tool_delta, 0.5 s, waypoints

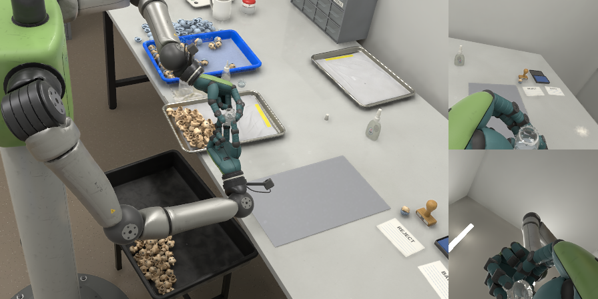R 93 939 1195, -3 -98 22, -47 21 86, 24, tips 15 26 125, 24 65 126, 6 66 126, -10 43 56, -22 42 51. L 92 927 1199, 31 56 -77, -92 -4 -40, 25, tips 16 -25 124, 24 -64 126, 7 -66 125, -9 -40 57, -21 -40 52. Camera 1233, 5 65 75, 100 -8 0

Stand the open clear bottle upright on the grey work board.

R500500500500500500502t500499500i500502500m500501500r500499500l500500500 L500500500500500500485t501483495i498511497m500509497r499497498l500499499
